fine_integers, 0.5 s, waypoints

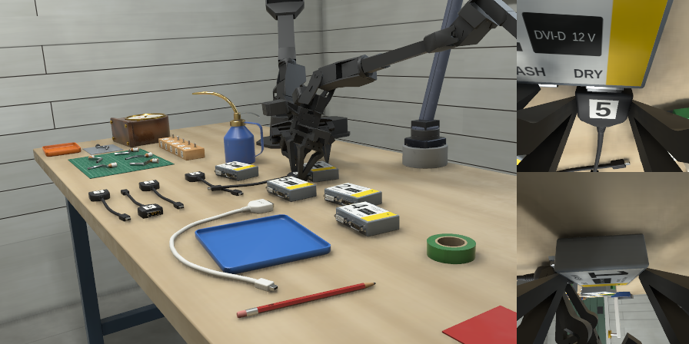R 246 -95 33, 20 77 -60, -97 26 0, 60. L 313 -63 22, 34 -7 -94, 26 97 2, 39. Camera 907 851 291, -47 -85 -23, -87 49 -6
24614,-9479,3284,-14087,18337,7082,5953,31253,-6334,2185,3636,27602,-393,3895

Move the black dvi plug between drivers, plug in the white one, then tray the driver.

24782,-9565,3282,-14178,18269,7079,4955,31143,-6313,2156,3636,27602,-393,2941
